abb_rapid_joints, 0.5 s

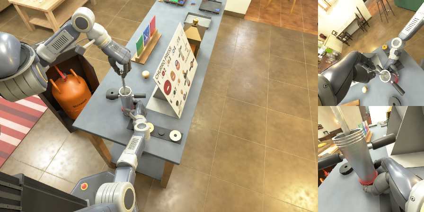R joints -39 40 -38 27 106 -25 -31, 351 341 19, -48 61 -63, 76 64 4, 59, tips 16 12 124, 24 87 128, 6 86 125, -10 43 56, -22 42 51. L joints -79 -56 114 117 84 -91 -26, 349 348 283, -1 -1 -100, -83 55 0, 0, tips 15 -37 124, 24 -56 126, 6 -47 125, -10 -43 56, -22 -41 51. Torso joints 713. Base. Camera 309 -202 874, 19 50 -84, 95 -31 3
T_ROB_R: MoveAbsJ [-39.4,40.1,-37.7,26.9,105.9,-24.6,-30.5], vmax, fine, tool0;
T_ROB_R: g_MoveTo 59.2;
T_ROB_R: Set_thumb [16.3,12.3,124.4];
T_ROB_R: Set_index [23.9,87.3,127.5];
T_ROB_R: Set_middle [6.3,85.7,125.4];
T_ROB_R: Set_ring [-10.2,42.8,56.0];
T_ROB_R: Set_little [-21.9,41.6,50.8];
T_ROB_L: MoveAbsJ [-79.4,-55.8,113.9,117.0,84.2,-91.2,-26.1], vmax, fine, tool0;
T_ROB_L: g_MoveTo 0.0;
T_ROB_L: Set_thumb [14.8,-36.7,124.4];
T_ROB_L: Set_index [23.7,-55.8,126.2];
T_ROB_L: Set_middle [5.7,-46.8,124.5];
T_ROB_L: Set_ring [-10.1,-43.2,55.9];
T_ROB_L: Set_little [-21.6,-41.4,50.9];
Set_torso [713.1];
Set_base [0.0,0.0,0.0];

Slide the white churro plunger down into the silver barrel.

T_ROB_R: MoveAbsJ [-39.3,40.1,-37.7,26.9,105.9,-24.6,-30.4], vmax, fine, tool0;
T_ROB_R: g_MoveTo 44.5;
T_ROB_R: Set_thumb [17.3,48.4,115.4];
T_ROB_R: Set_index [23.2,78.3,127.7];
T_ROB_R: Set_middle [5.8,57.9,117.8];
T_ROB_R: Set_ring [-10.6,42.3,55.7];
T_ROB_R: Set_little [-21.2,40.8,51.5];
T_ROB_L: MoveAbsJ [-73.7,-48.1,104.7,115.7,76.5,-87.3,-33.7], vmax, fine, tool0;
T_ROB_L: Set_thumb [16.8,-48.8,120.3];
T_ROB_L: Set_index [21.6,-44.3,121.9];
T_ROB_L: Set_middle [5.7,-45.8,124.5];
T_ROB_L: Set_ring [-10.3,-43.6,55.6];
T_ROB_L: Set_little [-20.9,-40.5,51.7];
Set_base [0.1,-0.2,0.0];
